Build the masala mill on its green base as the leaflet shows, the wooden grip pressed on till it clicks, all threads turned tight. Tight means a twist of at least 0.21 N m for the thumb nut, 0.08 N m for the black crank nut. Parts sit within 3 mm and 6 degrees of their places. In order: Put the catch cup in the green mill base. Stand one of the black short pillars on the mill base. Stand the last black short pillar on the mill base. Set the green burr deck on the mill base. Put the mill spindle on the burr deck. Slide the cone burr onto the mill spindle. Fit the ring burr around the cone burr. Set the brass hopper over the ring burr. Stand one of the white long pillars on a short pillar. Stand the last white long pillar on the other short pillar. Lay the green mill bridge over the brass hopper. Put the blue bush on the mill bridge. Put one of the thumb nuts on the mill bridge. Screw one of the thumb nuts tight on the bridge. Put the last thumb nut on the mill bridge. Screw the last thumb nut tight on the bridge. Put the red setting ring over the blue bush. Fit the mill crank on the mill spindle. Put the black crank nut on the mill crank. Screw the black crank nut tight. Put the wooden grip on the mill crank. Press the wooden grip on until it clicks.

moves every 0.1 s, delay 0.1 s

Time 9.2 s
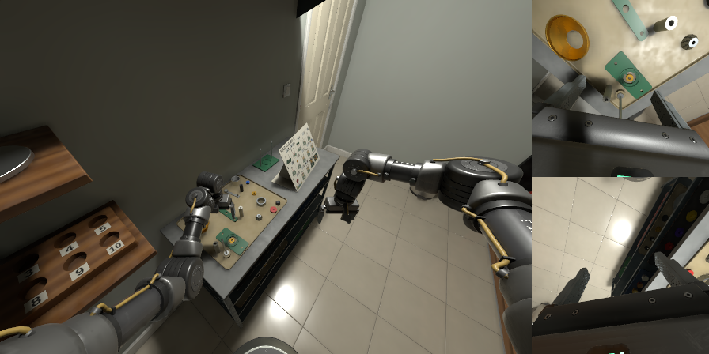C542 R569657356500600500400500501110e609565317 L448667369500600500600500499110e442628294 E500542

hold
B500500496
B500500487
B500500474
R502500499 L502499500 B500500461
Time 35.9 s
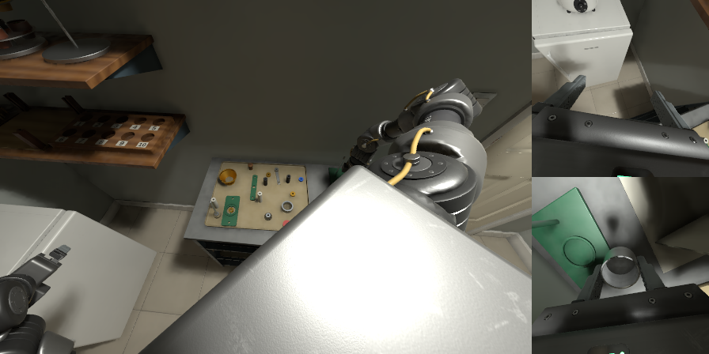C553 R604687382499600500464500407055e607564350 L360619270439569538554500584110e426641213 E459554

R519509541
R508506535500502499500
R502503522
R500501510
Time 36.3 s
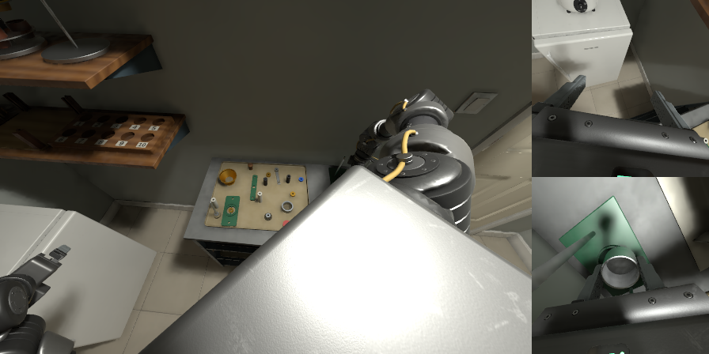C554 R612690395500600499457499410055e598572354 L361620269439570538554500584110e426640212 E459554

hold
hold
R500500500501500500500
hold
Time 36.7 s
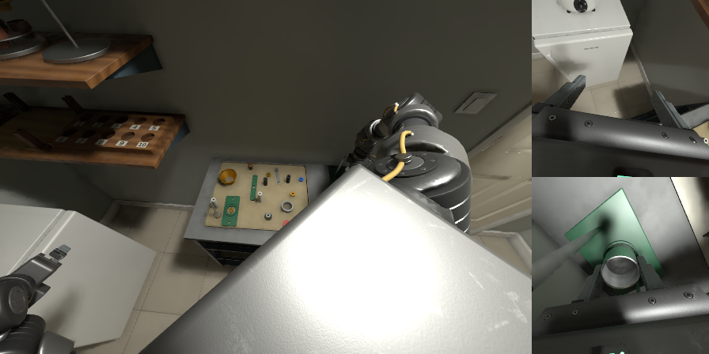C554 R612690397500600500457500410055e597573354 L360619269439569538554500584110e426640213 E459554

hold
hold
R499501499
R499504500
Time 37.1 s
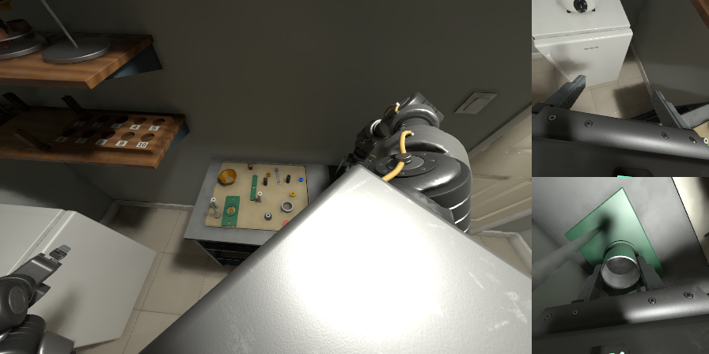C554 R612690397500600500457500410055e598573354 L361620269439570538554500584110e426640213 E459554

R499507500
R500509500
R500508499
R500505500
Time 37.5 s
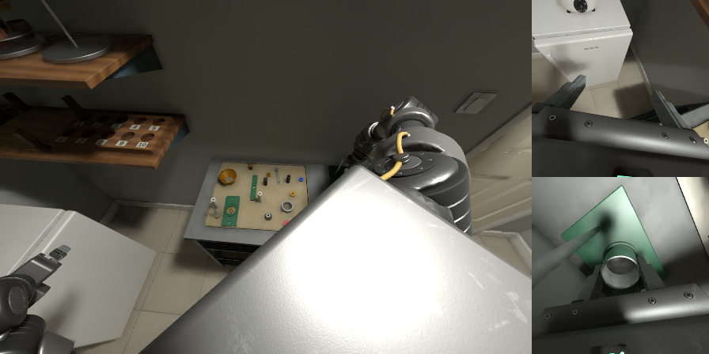C554 R611694397500600500457500410055e596576354 L361620269439570538554500584110e426640213 E459554

R500502500
hold
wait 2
R500500500500500500513
hold
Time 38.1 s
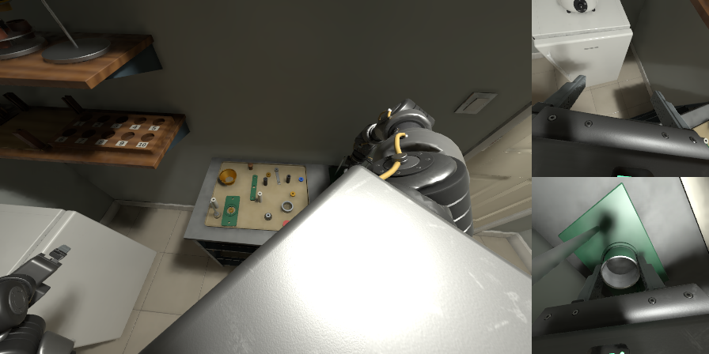C554 R611694397500600500457500410055e595577354 L361620269439570538554500584110e426640213 E459554

hold
hold
R500496500
R500490500
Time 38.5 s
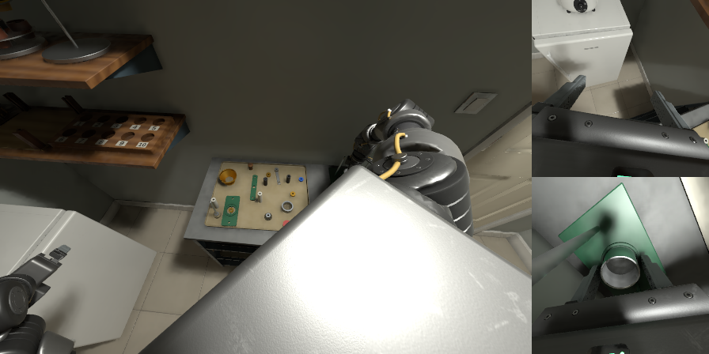C554 R611694397500600500457500410068e595577354 L361620269439570538554500584110e426640213 E459554

R500478500
R500464499
R499452499
R496445499499499500500
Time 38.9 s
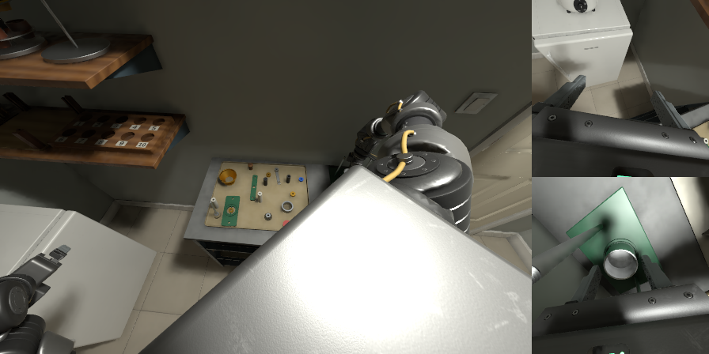C554 R611684397500600501457501410068e602565352 L361620269439570538554500584110e426640213 E459554

R491442499499498500500
R487442498499498500500
R479447497500496500500
R468454496500494500500
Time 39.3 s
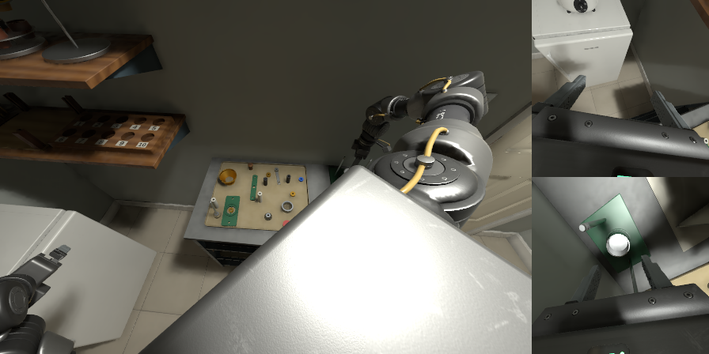C554 R608661396500600500459500409068e613554345 L361620269439569538554500584110e426640213 E459554

R457469496499492500500
R449489495499491500500
R444507495499489500500
R444520495499488500500
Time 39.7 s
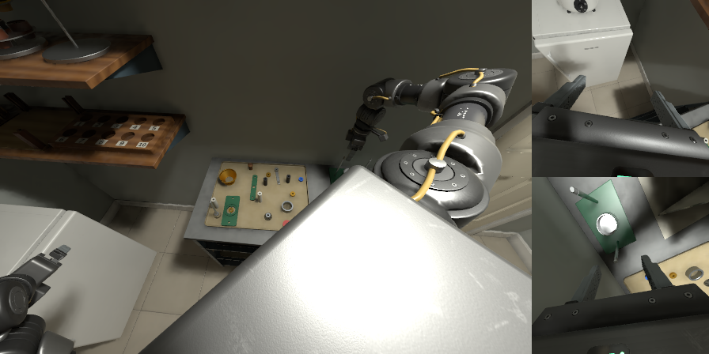C553 R591652395500600500470500405068e611553347 L360620269439569538554500584110e426640213 E459554

R446527495500488501500e474506524
R450531494500489501500
R451532495500489501500
R453535494500489500500
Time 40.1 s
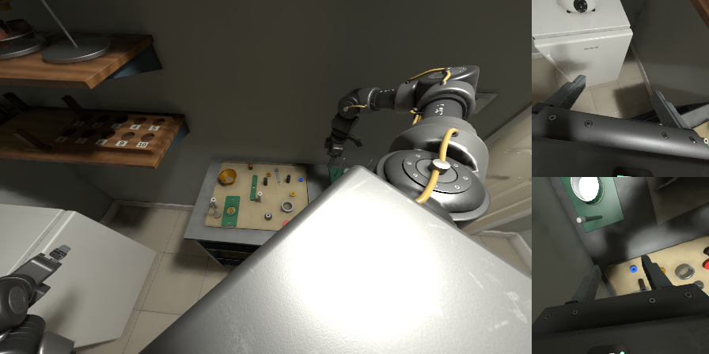C554 R570662393500600500485500401068e599557356 L361620269439570538554500584110e426640213 E459554

R455537495500489500500
R456539495500489500500
R458538495500490500500
R461535495500490500500
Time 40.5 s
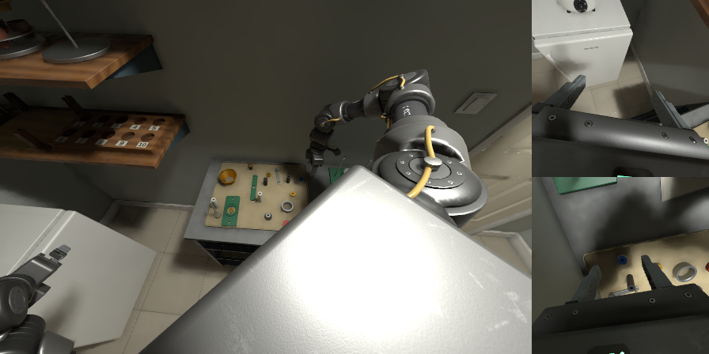C554 R552677391500600500501500400068e584565364 L361620269439570538554500584110e427640213 E459554

R469529496500492501500
R479520498501494501500
R489511499
R495504500
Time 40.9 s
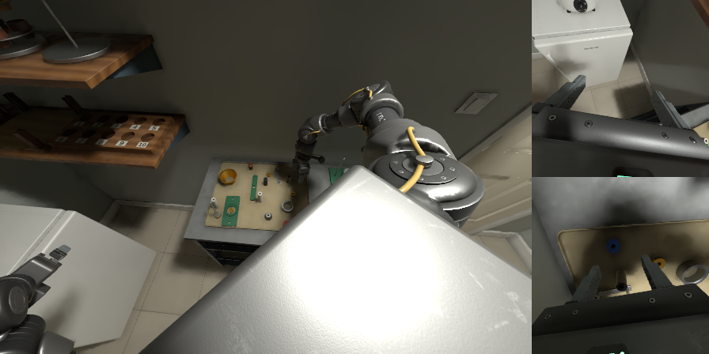C554 R541688389500600500511500401068e574572366 L361620269439570538554500584110e427640213 E459554

R500501499500500500500
hold
hold
B500500499
B500500489
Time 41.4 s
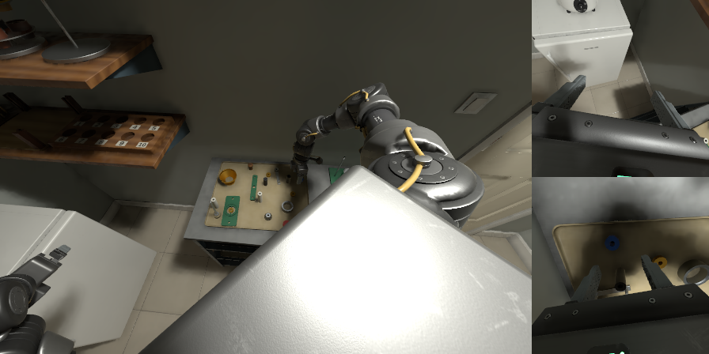C554 R540689389500600500511500401068e574572366 L361620269439570538554500584110e427640213 E459554

B500500472
R502500500 L501499501 B500500454
L503499502 B500500447
B500500449
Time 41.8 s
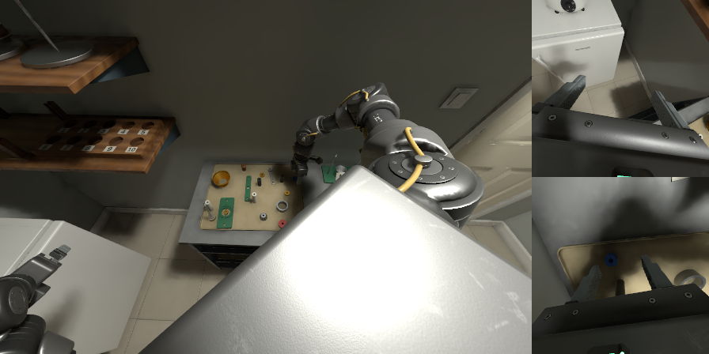C554 R541688389500600500511500401068e578572365 L361620270439570539554500584110e427640215 E459554

R501500500 B500500462
B500500482
R496498499 L497501497
hold
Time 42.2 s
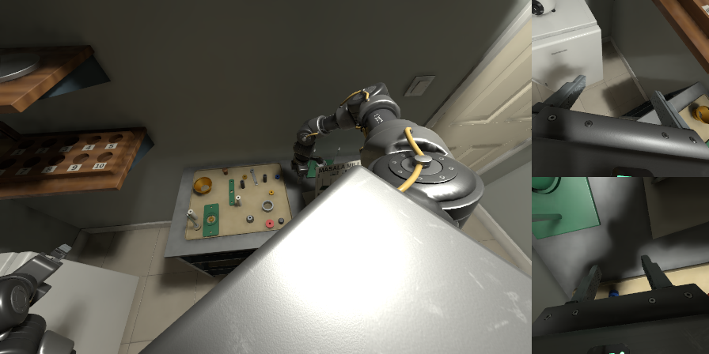C554 R540689389499600500511500401068e573572366 L360619270439569538554501584110e425640212 E459554

hold
hold
hold
hold
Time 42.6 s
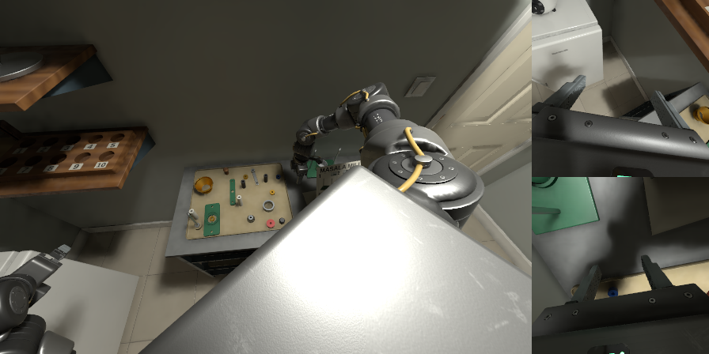C554 R540689389500600500511500401068e574572366 L361620269439570538554500584110e427641213 E459554

L499500499
hold
hold
hold
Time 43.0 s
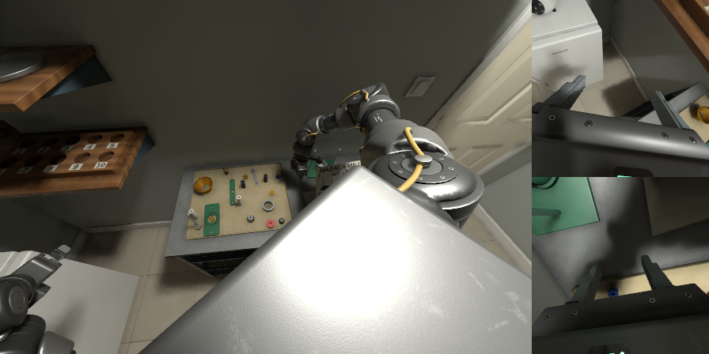C554 R540688389500600500511500401068e574572366 L361620269439570538554500584110e427641213 E459554

R500494500
R498488500500499499497
R488482498501494497500
R475481496501488494500
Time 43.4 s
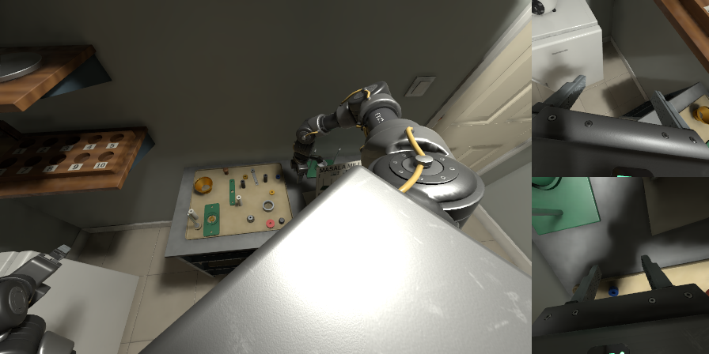C554 R540686389501600500512500401068e574570367 L360620269439569538554500584110e426641213 E459554

R461487495502481491497
R452495495503476489493
R447501495504473488500
R447502495506473488496e430506504
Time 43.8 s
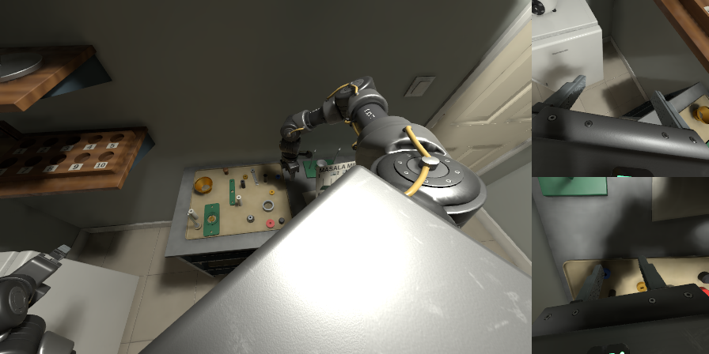C554 R522682387514599507543500410058e555571371 L361620269439570538554500584110e427640213 E459554

R447501495507473489500e428504500
R446500495508472490496
R445500495509473490500
R443500496510473491496
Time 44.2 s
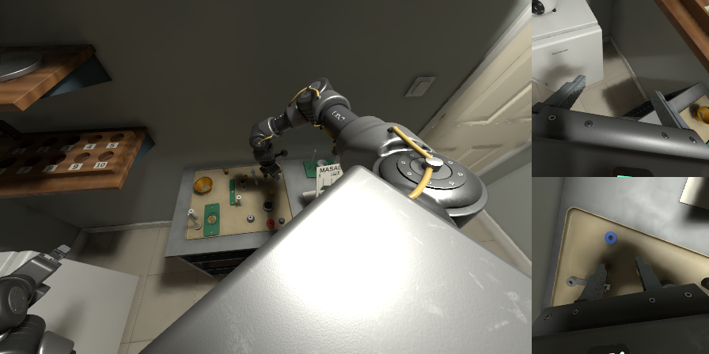C554 R503682386521595521570500428050e528572369 L361619269439570538554500584110e426640213 E459554

R444501496511473492500
R445501496511473494497e451513479
R450501496510476495500e460513479
R458500497509480496500
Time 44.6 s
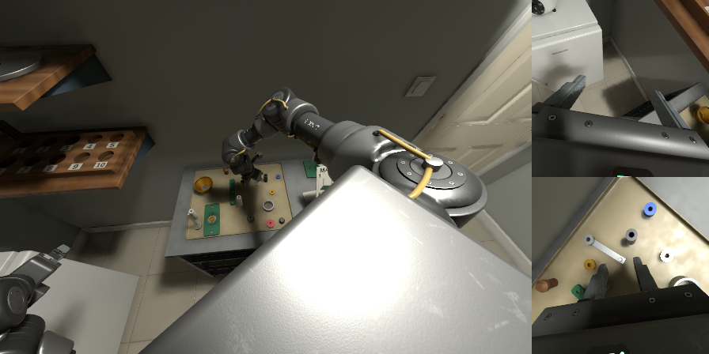C554 R481682384519589542591500458043e508577361 L361619269439570538554500584110e427640213 E459554

R470500498507485498500
R480500499505490499500e489506492
R491500500
R497500500
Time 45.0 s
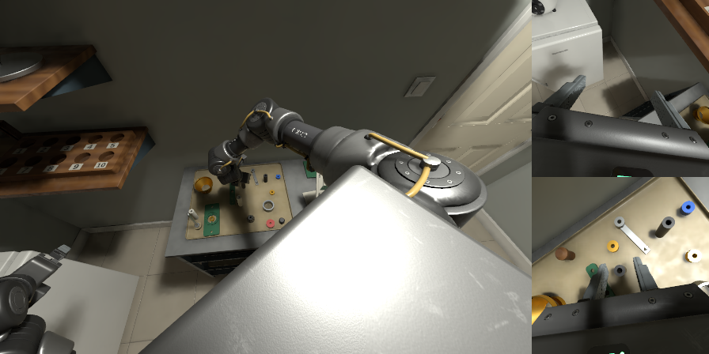C554 R470682384513584553597499476043e501579357 L361620269439570538554500584110e427641213 E459554

hold
hold
hold
R500503500
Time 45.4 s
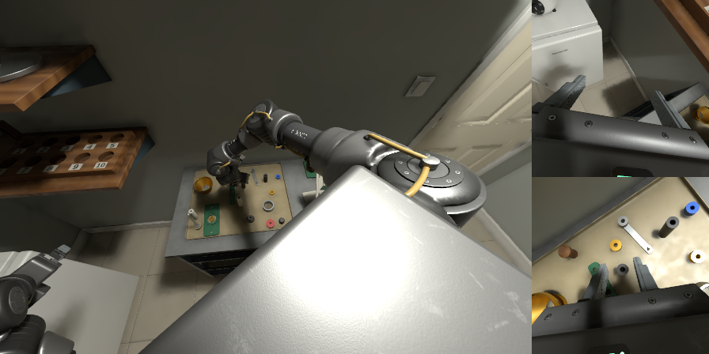C554 R469682384513584553597500476043e501579357 L361620269439570538554500584110e427640213 E459554

R500507500
R501512500
R501515501
R501517501
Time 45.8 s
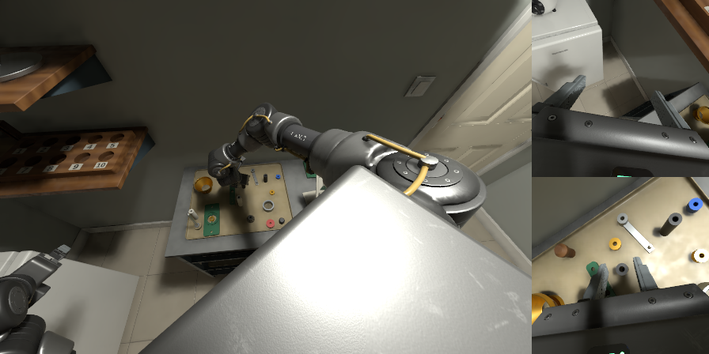C554 R470686384513584553597500476043e501582356 L361620269439570538554500584110e427640213 E459554

R500517500
R500514500e503514495
R500509500e507512498
R501505500e505507499
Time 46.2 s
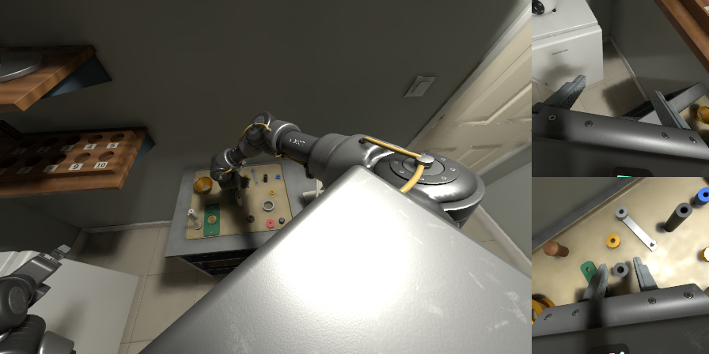C554 R470692384513584553597500476043e502588354 L361620269439570538554500584110e427640213 E459554

hold
hold
hold
R500500500500500500467
R500500500
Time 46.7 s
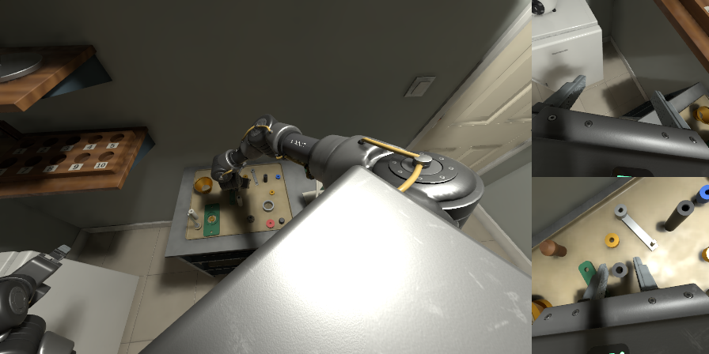C554 R470693384513584553597500476043e502588354 L361620269439570538554500584110e427641213 E459554

hold
hold
hold
hold
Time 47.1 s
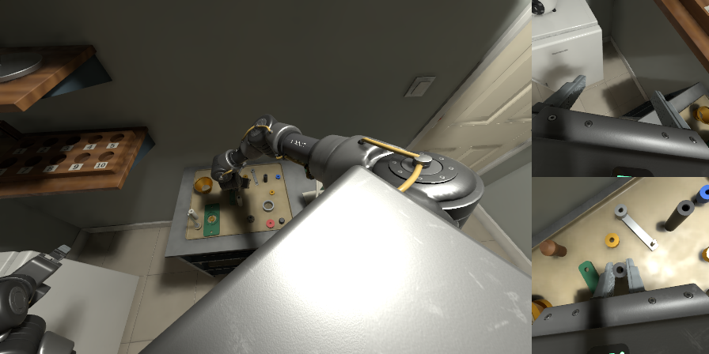C554 R470693384513584553597500476020e502588354 L361620269439570538554500584110e427641213 E459554

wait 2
R500493500
R502486502
R511476508500503500500
R521471516500507500500
R533471525500511500500
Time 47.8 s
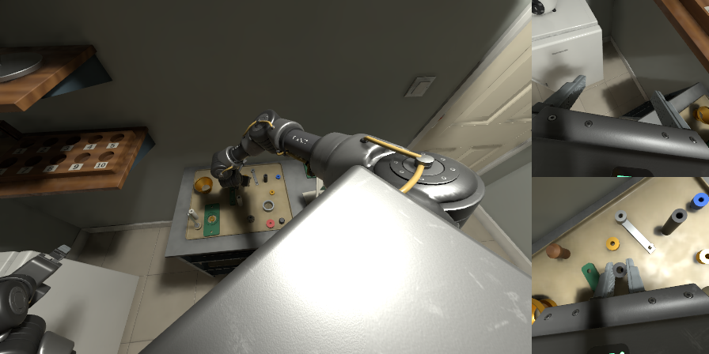C554 R472686386514584553597500474020e506582359 L361620269439570538554500584110e427641213 E459554

R540476531500513500500
R545479533500514500500
R546478533500514500500
R548478530500515500500e531482515
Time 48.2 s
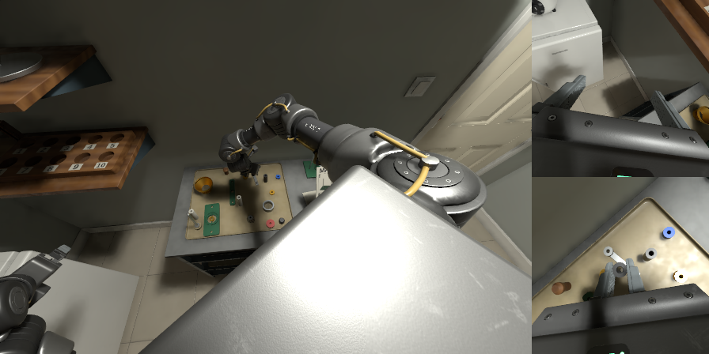C554 R488676398523584549590500457020e518576366 L361620269439570538554500584110e427641213 E459554

R549478526500515500500e530482513
R552477521500515500500
R553477516500515500500
R554478512500515499500
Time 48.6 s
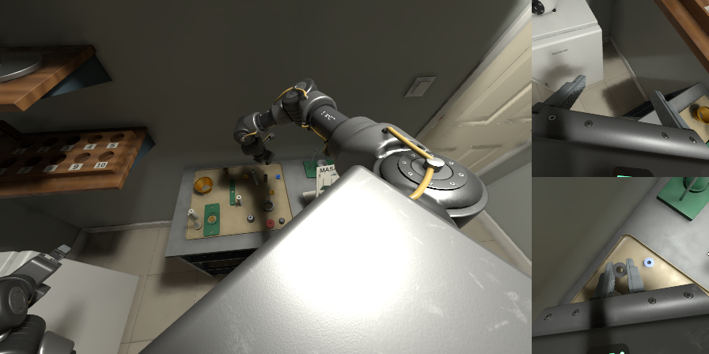C554 R508667407532584544580500440020e533569371 L361620269439570538554500584110e427641213 E459554

R554478509500515499500
R555477506500515500500e535476506
R555478504500515500500e534475504
R556478501500515500500
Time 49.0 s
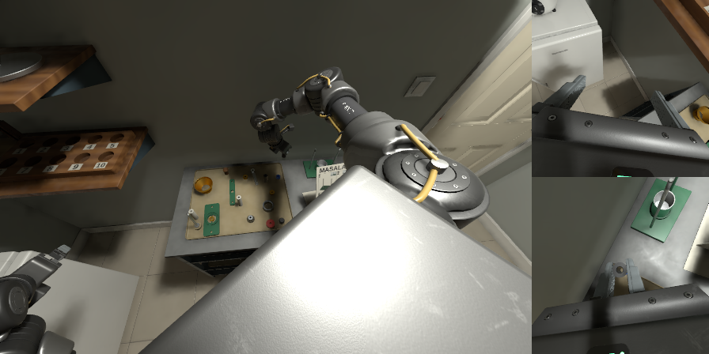C554 R529658411540584536566501425020e547560373 L361619269439570538554500584110e426640213 E459554

R555478499500514499500
R553479498500513499500e536482497
R546482498500512500500e529481497
R534487498500509500500e522486497
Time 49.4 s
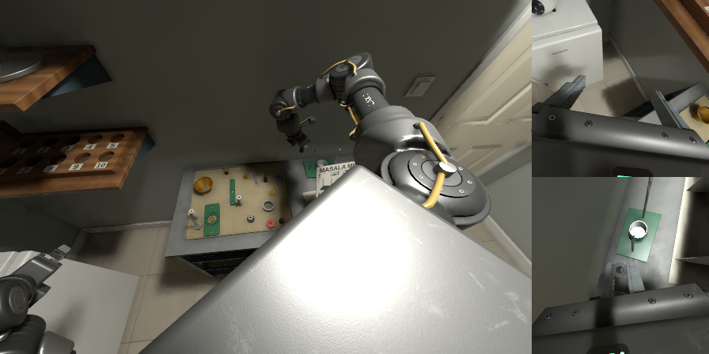C554 R551651411547584528551500414020e561554372 L360620269439569538554500584110e426641212 E459554

R521492497500506500500e516496497
R510495499
hold
hold
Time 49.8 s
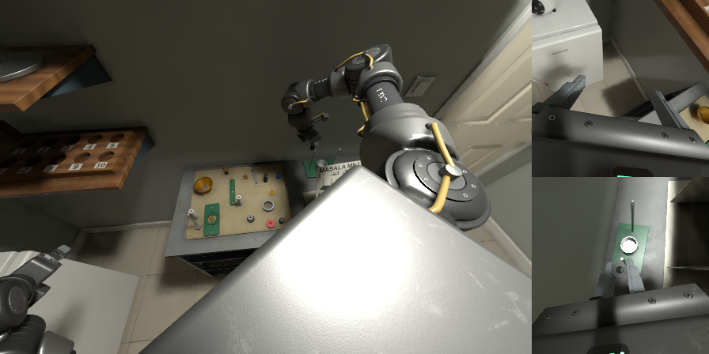C554 R559647410548584524544500410020e566552371 L361620269439570538554500584110e427640213 E459554

hold
R503500501
R507501503500500499500
R512502506
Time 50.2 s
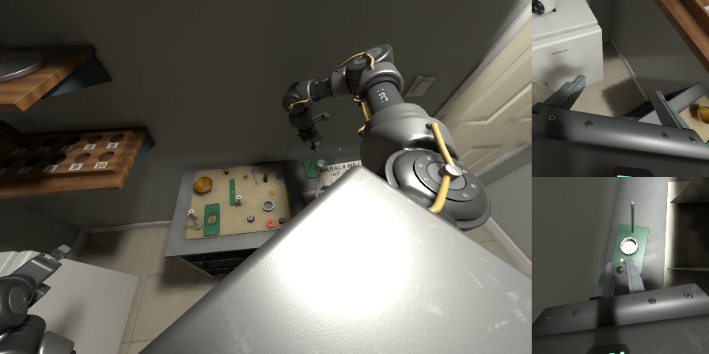C554 R560648410549584524544500410020e567552371 L361620269439570538554500584110e427641213 E459554

R514504507
R510506505
R505508502
R500509500
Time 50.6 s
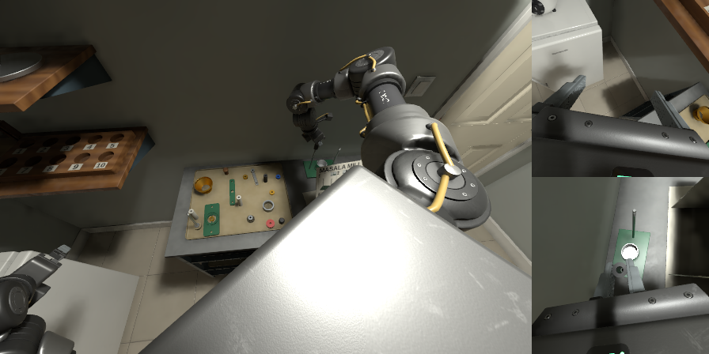C554 R564650412549584524544500410020e568554371 L360620269439570538554500584110e426641213 E459554

R499510499
R499514499
R500519500
R501523500
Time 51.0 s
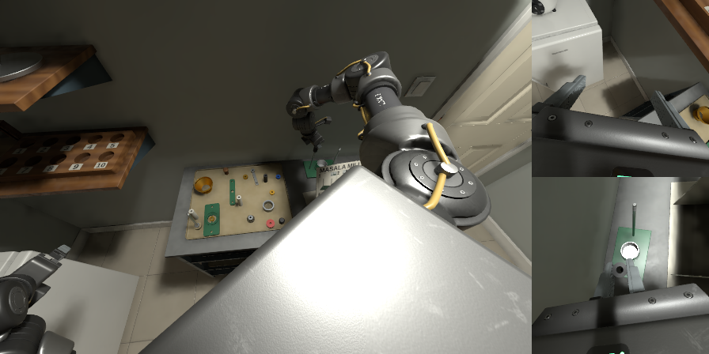C554 R564656412549583524544500410020e566557371 L361620269439570538554500584110e427641213 E459554

R500525500
R500526500
R499527500
R500527500
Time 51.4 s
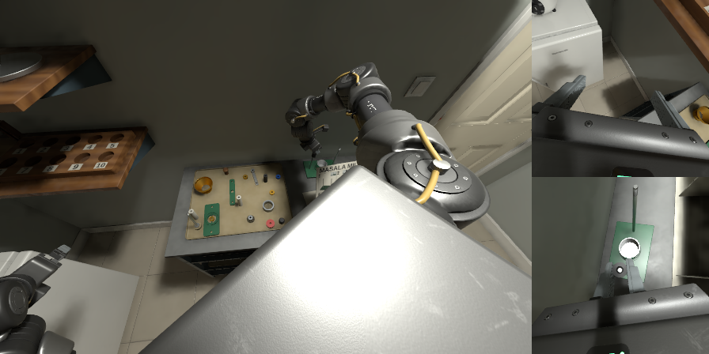C554 R564666412549583524544500410020e563564371 L361620269439570538554500584110e427640213 E459554

R500527499
R500526499
R500527499
R500527500
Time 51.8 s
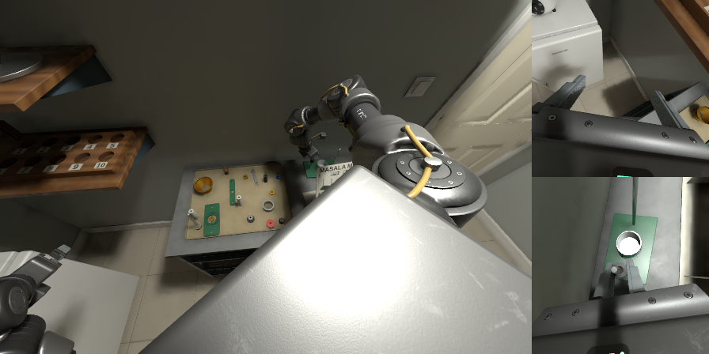C554 R564677412549584524544500410020e558571370 L361620269439570538554500584110e427641213 E459554

R500526500
R499524500
R500522500
R500517500
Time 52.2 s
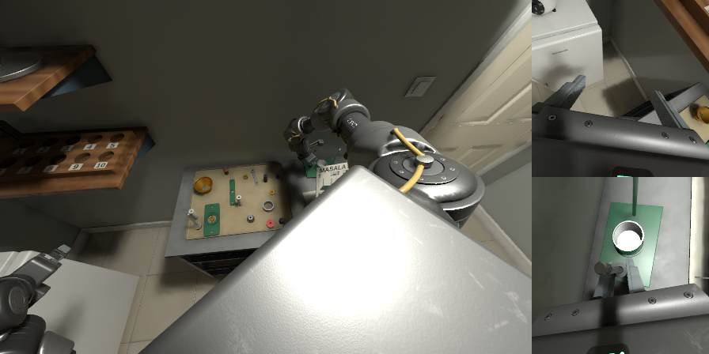C554 R564687412549584524544500410020e554579368 L361620269439570538554500584110e427640213 E459554

R500511500
R500505500
hold
hold
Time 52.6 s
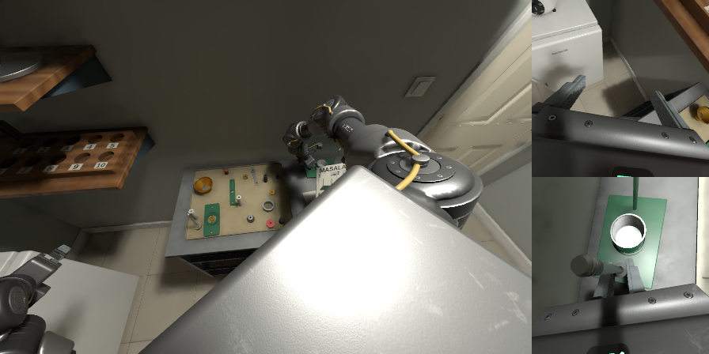C554 R564690413549584524544500410020e552582368 L361620269439570538554500584110e427640213 E459554

R500500500499500500514
hold
hold
hold
hold
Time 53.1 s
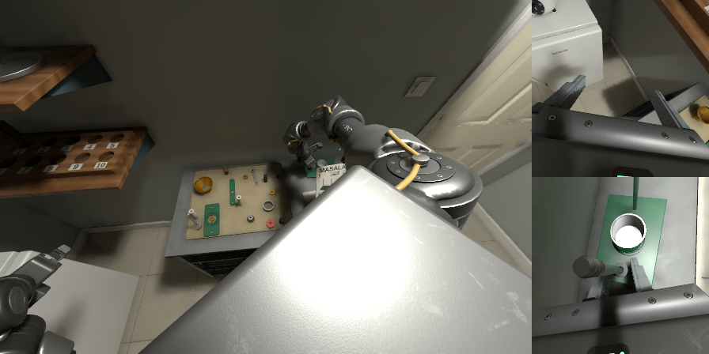C554 R564690412549584524544499410034e552582367 L361620269439570538554500584110e427640213 E459554

hold
R497498498
R493495496
R484490492500499500500
R472486488500497500500
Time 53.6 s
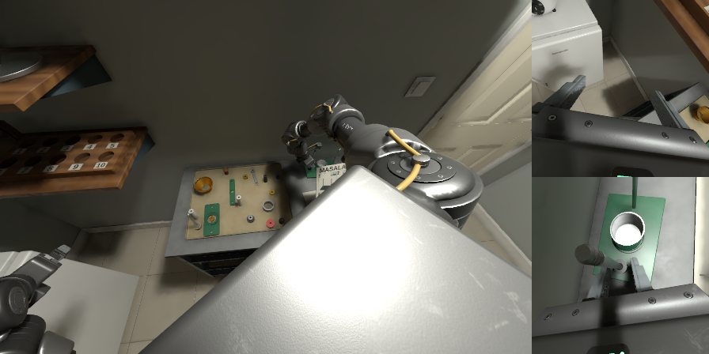C554 R561688411549584524545499411034e552581368 L361620269439570538554500584110e426640213 E459554

R460484484500494500500
R452486483500490500500
R448490483500486500503
R446495484500483500500
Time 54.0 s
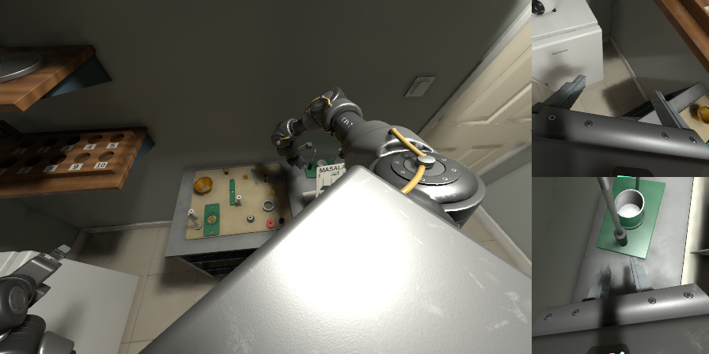C554 R541682404545584532558500419034e547577370 L361620269439570538554500584110e427641213 E459554

R446498486500481500505
R447500487500480500500
R446500486500480500500e470499498
R447500486500480500500e468499497
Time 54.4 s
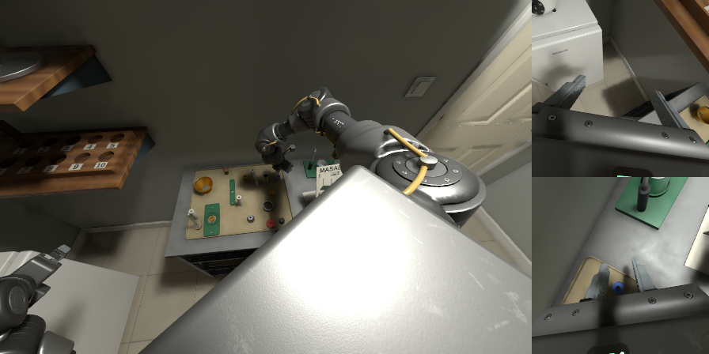C554 R522682399536584541576500435039e536577369 L361620269439570538554500584110e426640213 E459554

R448500487500481500503
R452500488500482500500
R461500489500485500500
R473500492500489500500
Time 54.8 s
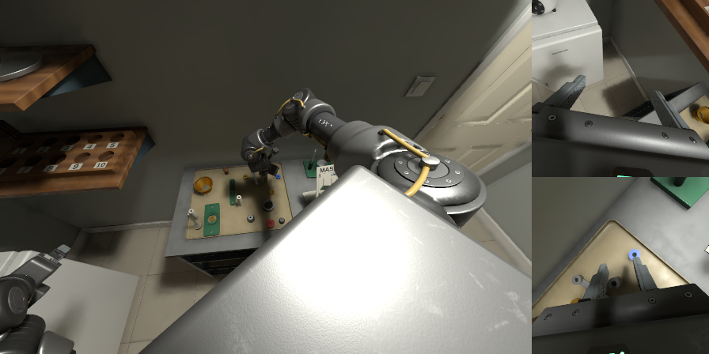C554 R503682395525584549589500455042e526577367 L361619269439570538554500584110e427640213 E459554

R485500496500494500500
hold
R499500500
hold
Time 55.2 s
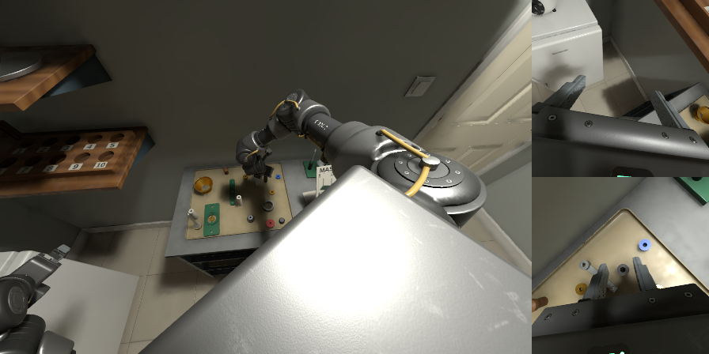C554 R499682393522584550592499460042e523577367 L361619269439570538554500584110e427640213 E459554

hold
R501503500
R501507500500500501500
R501512500
R500515500
